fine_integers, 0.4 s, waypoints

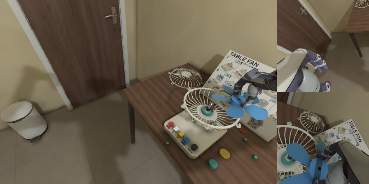R 566 -317 250, 0 -1 -100, 100 5 0, 47, tips 15 13 124, 24 75 126, 7 76 125, -10 43 56, -22 41 51. L 280 450 426, 0 -1 -100, -100 0 0, 26, tips 15 -26 124, 24 -67 126, 6 -67 125, -10 -40 66, -22 -39 59. Base. Head 10 44. Camera 131 14 638, 71 13 -69, 17 -98 0
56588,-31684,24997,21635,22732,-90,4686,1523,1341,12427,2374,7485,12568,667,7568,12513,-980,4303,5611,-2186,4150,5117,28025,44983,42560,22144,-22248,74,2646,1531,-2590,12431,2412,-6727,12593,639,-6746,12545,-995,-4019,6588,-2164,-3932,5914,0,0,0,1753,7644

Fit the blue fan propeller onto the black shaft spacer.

58617,-23970,23284,21802,22493,-8,3237,1570,2746,12233,2279,6629,12439,655,6913,12369,-990,4327,5600,-2156,4147,5115,28031,44973,42546,22143,-22249,88,2696,1529,-2600,12432,2415,-6724,12591,633,-6788,12539,-997,-4024,6577,-2106,-3917,5824,-1,-1,-3,1753,7645
